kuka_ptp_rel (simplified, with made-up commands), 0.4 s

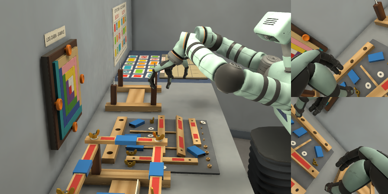R joints 113 62 -61 111 114 -114 111, 542 -105 223, 0 -1 -100, 100 0 0, 40, tips 13 13 105, 17 65 105, 4 65 105. L joints 120 46 -71 87 107 -106 103, 613 43 224, 1 -1 -100, -100 -3 -1, 39, tips 12 -13 104, 18 -65 105, 3 -64 105. Torso joints 135. Base. Camera 573 1312 625, 8 -94 -33, -100 -8 0

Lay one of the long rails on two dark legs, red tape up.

R: PTP_REL {A1 0.38, A2 -0.36, A3 -0.24, A4 -0.10, A5 0.16, A6 -0.26, A7 0.39}
R: GRIP(39.5)
L: PTP_REL {A1 -0.12, A2 0.49, A3 0.11, A4 0.49, A5 0.02, A6 0.09, A7 0.02}
SET_base({forward -3.8, left 14.4, turn_left 0.03})
